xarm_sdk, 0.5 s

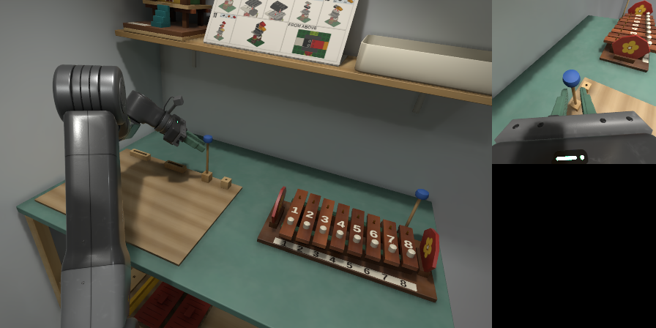R 668 187 147, 45 -68 -58, -83 -55 0, 23. Base. Camera -81 -255 606, 80 30 -51, 40 -91 9
arm.set_servo_cartesian([667.5, 186.5, 147.0, -179.9, -54.3, -56.6])
arm.set_gripper_position(176)
base.move(0.0, 0.0, 0.0)

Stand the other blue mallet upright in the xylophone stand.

arm.set_servo_cartesian([683.0, 166.0, 129.1, -179.9, -54.3, -56.6])
